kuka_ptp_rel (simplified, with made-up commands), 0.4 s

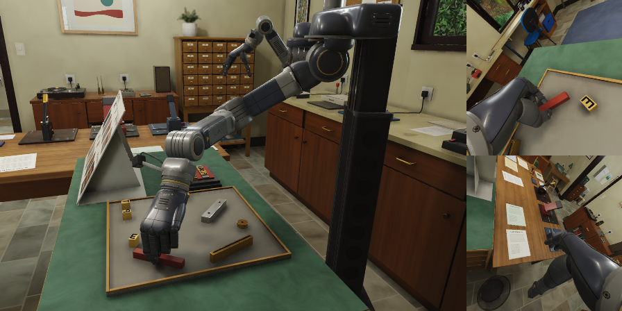R joints 93 72 -43 122 75 -108 27, 340 -400 312, 0 0 -100, 97 -26 0, 96, tips 15 -12 123, 21 106 124, 4 106 125, -13 107 122, -28 104 102. L joints -3 57 83 73 -63 -49 10, 468 568 24, 0 1 -100, -24 -97 -1, 3, tips 15 -34 124, 16 -60 124, 7 -43 70, -10 -40 62, -21 -39 56. Torso joints 583. Base. Camera 297 1156 446, 3 -95 -32, -100 -4 2

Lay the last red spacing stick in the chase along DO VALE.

R: PTP_REL {A1 -0.03, A2 0.12, A3 0.11, A4 -0.08, A5 0.11, A6 -0.06, A7 0.02}
L: PTP_REL {A1 -1.07, A2 4.22, A3 -0.98, A4 4.23, A5 -1.89, A6 -4.01, A7 -2.98}
L: GRIP(0.0)
L: SET_middle({middle_x 0.1, middle_y -0.1, middle_z -2.6})
L: SET_ring({ring_x 0.1, ring_y 0.0, ring_z -2.5})
L: SET_little({little_x -0.5, little_y 0.2, little_z -1.4})
